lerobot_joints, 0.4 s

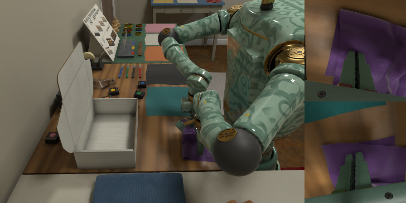R joints 87 3 -107 115 99 -96 56, 293 36 14, 1 0 -100, -100 2 -1, 4. L joints 87 49 -112 141 86 -93 122, 290 184 14, -1 1 -100, -4 -100 -1, 3. Torso joints 266. Base. Camera 470 786 648, -1 -82 -57, -100 1 0
{"right_j1.pos": 87.2, "right_j2.pos": 2.9, "right_j3.pos": -107.3, "right_j4.pos": 114.7, "right_j5.pos": 98.6, "right_j6.pos": -96.0, "right_j7.pos": 55.7, "right_grip.pos": 3, "left_j1.pos": 86.8, "left_j2.pos": 49.4, "left_j3.pos": -112.4, "left_j4.pos": 140.9, "left_j5.pos": 86.2, "left_j6.pos": -92.9, "left_j7.pos": 122.4, "left_grip.pos": 3, "t1.pos": 265.6, "forward.pos": 0.0, "left.pos": 0.0, "turn_left.pos": 0.0}

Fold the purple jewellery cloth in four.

{"right_j1.pos": 86.9, "right_j2.pos": 3.0, "right_j3.pos": -107.4, "right_j4.pos": 114.5, "right_j5.pos": 98.3, "right_j6.pos": -95.9, "right_j7.pos": 55.5, "right_grip.pos": 6, "left_j1.pos": 86.6, "left_j2.pos": 52.6, "left_j3.pos": -112.6, "left_j4.pos": 141.4, "left_j5.pos": 85.3, "left_j6.pos": -92.1, "left_j7.pos": 119.5, "left_grip.pos": 6, "t1.pos": 265.3, "forward.pos": 0.0, "left.pos": 0.0, "turn_left.pos": 0.0}
